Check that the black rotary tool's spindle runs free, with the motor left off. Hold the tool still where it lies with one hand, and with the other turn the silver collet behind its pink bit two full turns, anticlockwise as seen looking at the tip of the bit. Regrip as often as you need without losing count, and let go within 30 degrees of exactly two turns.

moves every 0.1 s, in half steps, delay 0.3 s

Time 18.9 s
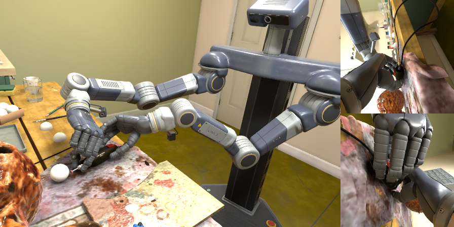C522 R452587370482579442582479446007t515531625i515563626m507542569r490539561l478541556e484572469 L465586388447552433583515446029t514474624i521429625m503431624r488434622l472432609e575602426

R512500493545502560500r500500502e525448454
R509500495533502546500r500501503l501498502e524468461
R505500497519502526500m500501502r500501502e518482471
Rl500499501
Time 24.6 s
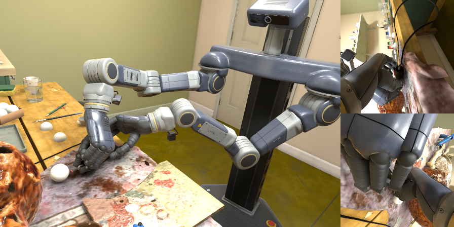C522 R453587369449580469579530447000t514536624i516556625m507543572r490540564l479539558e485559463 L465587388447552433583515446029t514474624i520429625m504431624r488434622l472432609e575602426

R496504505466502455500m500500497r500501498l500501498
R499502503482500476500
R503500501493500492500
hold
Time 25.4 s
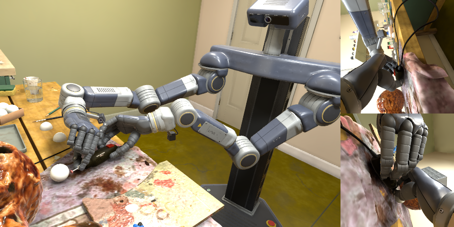C522 R452587370497571429574454451000t514537624i516557626m507544566r490541560l478541554e485576469 L465587388447552433583515446029t514474624i520429625m504431624r488434622l472432609e575602426

Rt500498499i500502499
R502500499501500502500t500497499i500503499
R503498498505500504500t500496500i499504500
R506496499515500519500t500495500i499506500m500500502r500500502l500499502
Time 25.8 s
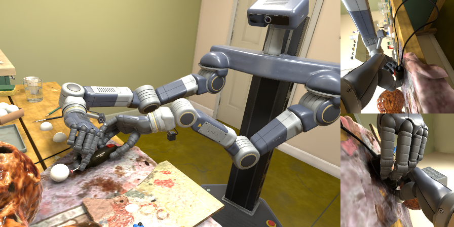C522 R452587370497571430574455451000t514536625i516557627m507544566r490541560l478541554e485576469 L465587388447552433583515446029t514474624i520429625m504431624r488434622l472432609e575602426

R508494498528498537500t501496500i499504500r500499504l500499504
R510494494542498554500t501498500m500500502r500499505e492440491
R513494490552500567500m500500502r500499503l501499503
R516498491555500570500m500500502r500500502l500500502
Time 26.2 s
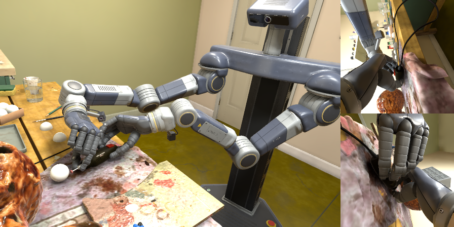C522 R452587370492574434577463449006t514532624i515562626m507544567r490541560l478541554e484574469 L465587388447552433583515446029t514474624i520429625m504431624r488434622l472432609e575602426

R516500491554502568500m500500502l500500501
R512502493545502560500m499500502l500500501
R509502495533502546500m499500502r500500501
R506500499519502526500m500500502
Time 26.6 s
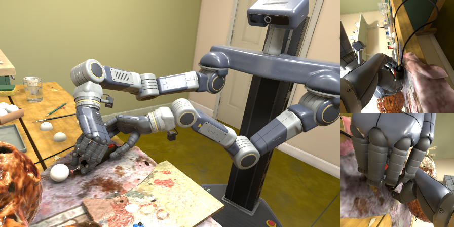C522 R453587370455581463582521446009t515530624i515564626m507543569r490540565l479539559e484560465 L465587388447552433583515446029t514474624i520429625m504431624r488434622l472432609e575602426

R503500501m500500502
Rm500500502
Rm500500502
Rt500504500i501495500
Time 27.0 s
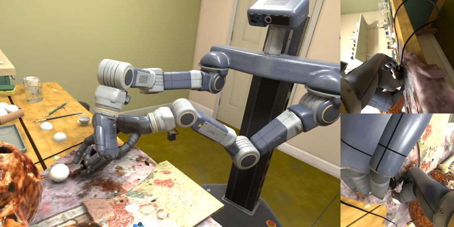C522 R454586369428568484567560456009t515530624i515564626m506543572r490540566l478539560e488553457 L465587388447552433583515446029t514474624i520429625m504431624r488434622l472432609e575602426

Rt500505500i501494500
R502502499499500498500i501494500
Rt500504500i500494500
R503500501t500504500i500494500
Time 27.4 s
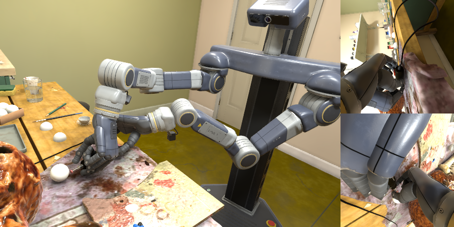C522 R453587369428568485566560456008t515530624i515564626m506543574r490540566l478539560e488553457 L465587388447552433583515446029t514474624i520429625m504431624r488434622l472432609e575602426

Rt500504500i500497500
R501500502497500495500t500503499i501495498r500500499
R499498503485500481500t501505498i502492497m500500497r500500497l501500498
R496496505472498463500i501493497e479522532
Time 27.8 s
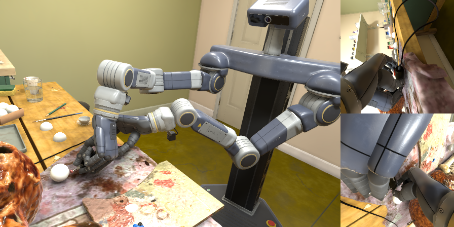C522 R454587369429568484567560456000t515535625i516557627m506543574r490540566l478539560e488553457 L465587388447552433583515446029t514474624i520429625m504431624r488434622l472432609e575602426

R493494508458496446500t501508498i501492498m500500497r500500497l501500497
R490496510449498434500m500500497r500500497
R488498511445500430500m500500497r500500497l500500498
R490500510446500432500
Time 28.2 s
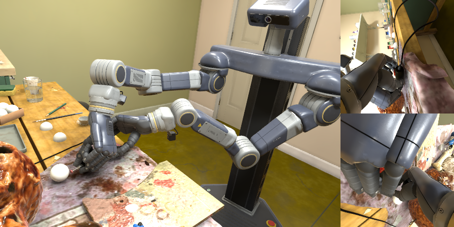C522 R453587369440576476575544450000t515535624i516555626m506543572r490540564l479539558e486556461 L465587388447552434583515445029t514474624i520429625m504431624r488434622l472432609e575602426

R491504508453500441500m500500497r500501498l500501498
R496504505465502453500e505536504
R499502503481502474500
hold
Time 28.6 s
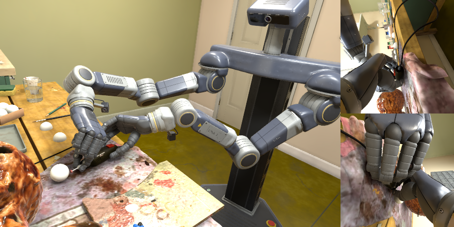C522 R452587370481580443582481446000t515536624i516556626m506543569r490540561l479539555e484570469 L465587388447552433583515445029t514474624i520429625m504431624r488434622l472432609e575602426

hold
hold
hold
Rt501503499i501496499
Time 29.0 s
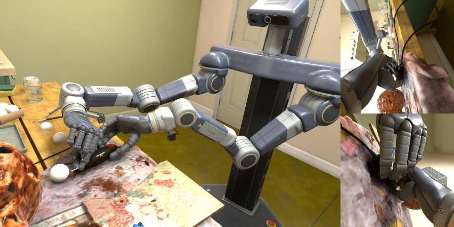C522 R452587370497571430574454451000t515536624i516556626m506543566r490541560l479540554e484575470 L465587388447552433582515445029t514474624i520429625m504431624r488434622l472432609e575602426

Rt501500500i500499500
R504500500501500502500t500498500i500501500
Rt500497500i500502500
R502500499501500502500t500496500i500504500
R502500499503500505500t500493500i499510499m500500502r500500502l500500501
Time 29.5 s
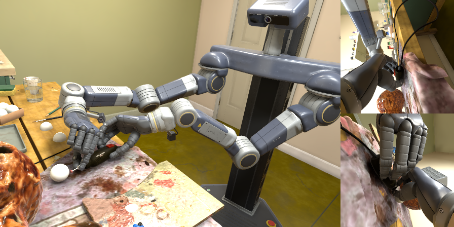C522 R452587370496571430574455451000t515535625i516557627m506543566r490541560l479540554e484575470 L465587388447552433582515445029t514474624i520429625m504431624r488434622l472432609e575602426

R506496499515498519500t500497500i499507499m500501504l500500502
R508494498530498536500i499504499l500500503
R510492494542498554500t501500500m500501503r500500502
R513494490551500566500i500499500m500500502l500500502
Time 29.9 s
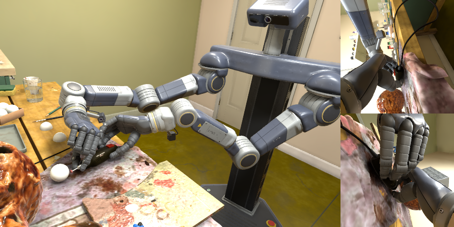C522 R452587370494573432576459450007t514531624i516563626m507543568r491541560l479540555e484575470 L465587388447552433583515445029t514474624i520429625m504431624r488434622l472432609e575602426

R516498491554502571500m500500502r500500502e506430467
R516500491553502569500m500500502r500500502l500500501e517434456
R512502493545502560500e525446454
R509502495534502545500m500500502r499500502l500499501
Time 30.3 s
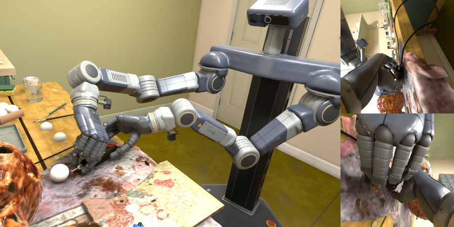C522 R453587370466582454583504445010t515530624i515565626m507544571r491541563l478540557e483564467 L465587388447552433583515445029t514474624i520429625m504431624r488434622l472432609e575602426

R504500500519502526500 Lt504482495i500517495
R503500501
Rr500500501l501500501
hold
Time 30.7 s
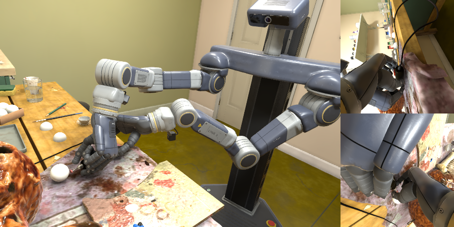C522 R454587369429569484567559456009t515530624i515564626m507544574r490540565l478540559e488553458 L465587388447552434582515445029t514474624i520429625m504431624r488434622l472432609e575602426

Rt500504500i500495500
Rt500505500
Rt500505500i501494500 Lt504481495
R503502501499500498500t500505500i501494500
Rt500504500i501494500
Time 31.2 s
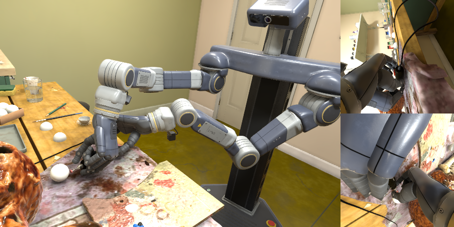C522 R453587369428568484566560456008t515531624i515563626m507544574r490540566l479539560e488552457 L465587388447552433583515446029t514474624i520429625m504431624r488434622l472432609e575602426

Rt500499500i501494500
R500500500498500497500t501505498i501495498r500500499l500500499
R497498502486498480500t501507497i501494497m500500497r500500497l500500497
R494494506472498463500t501508498
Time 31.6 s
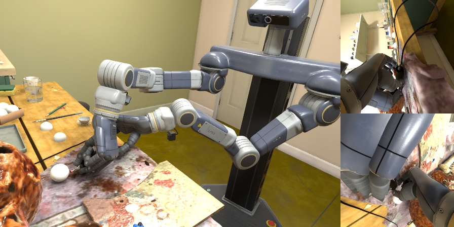C522 R454587369429568484567560456000t515535625i516557626m507544574r490540566l479539560e488552458 L465587388447552433583515446029t514474624i520429625m504431624r488434622l472432609e575602426

R493496508458498446500t501509498i501493498m500500497r500500497l501500497
R492496509449498434500m500500497r500500497
R490498510445500430500t501507498m500500497l500500498
R490502510446500432500
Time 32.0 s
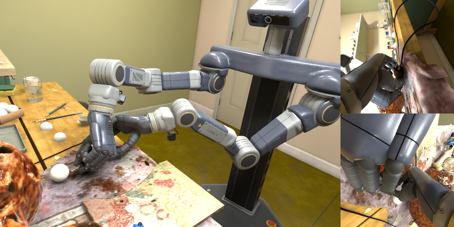C522 R453587369440576476575544451000t515536624i516556626m507544572r490540564l479540557e486555461 L465587388447552434583515446029t514474624i520429625m504431624r488434622l472432609e575602426

R492504507453500441500m500500497r500501498l500501498e504550511
R497504504465502453500
R499504503481502474500
R503502501493500492500 Lt505480495
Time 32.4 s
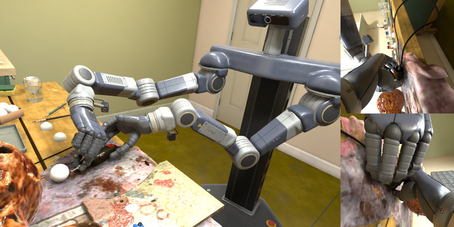C522 R452586370481580443582481446000t515536624i516556626m507544568r490540561l479540555e483570469 L465587388447552433583515446029t514474624i520429625m504431624r488434622l472432609e575602426

hold
hold
Rt501505499i501494498
Rt500502500i500498500 Lt505482495m500503500
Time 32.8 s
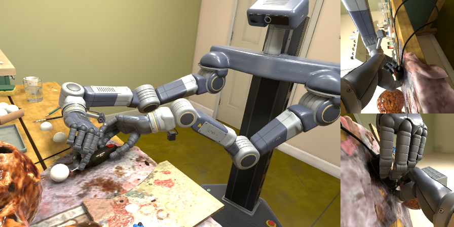C522 R452587370497571430574455451000t515536624i516556626m507544566r490541560l479541554e484575470 L465587388447552433583515446029t514474624i520429625m504431624r488434622l472432609e575602426

R503500498501500502500t500499500i500501500
Rt500498500i500502500
R504500500501500502500t500497499i500503499 Lt505484496i500515496
R503500501505500504500t500496500i499505500 Lm500502500
R503496498515498519500t501494500i499507500m500499503r500500502l500499502 Lt505485496
